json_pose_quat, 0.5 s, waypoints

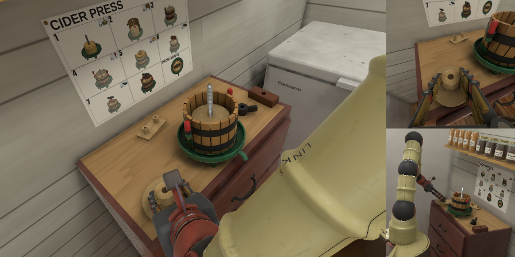R 591 231 57, 62 -52 -59, -64 -77 1, 44. Camera 405 435 493, 33 -65 -69, -92 -39 -7
{"arm": {"position": [0.591, 0.231, 0.057], "rotation": [0.159, 0.838, -0.303, 0.426], "gripper": 0.044}}

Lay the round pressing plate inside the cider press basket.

{"arm": {"position": [0.578, 0.175, 0.215], "rotation": [0.180, 0.819, -0.348, 0.419], "gripper": 0.032}}
